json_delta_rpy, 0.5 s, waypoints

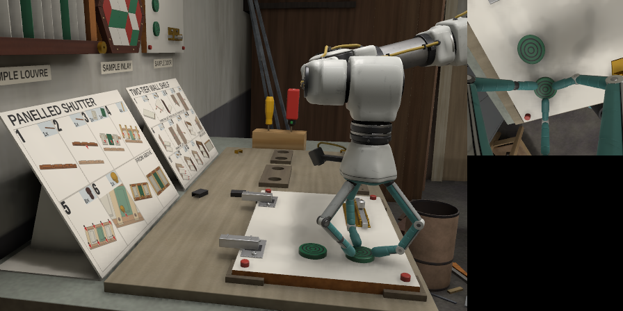R 538 49 24, 1 0 -100, -98 -20 -1, 31, tips 0 -22 167, 19 11 167, -19 11 167. Base. Camera 955 596 360, -33 -91 -23, -94 34 1

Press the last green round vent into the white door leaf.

{"arm": {"position": {"x": -1.3, "y": -0.7, "z": -20.1}, "rotation": {"roll": -0.2, "pitch": 0.4, "yaw": 0.0}, "grip": 0.14, "thumb": {"thumb_x": 0.0, "thumb_y": 2.5, "thumb_z": -0.7}, "index": {"index_x": -3.0, "index_y": -1.7, "index_z": -1.0}, "middle": {"middle_x": 3.3, "middle_y": -2.7, "middle_z": -1.1}}}
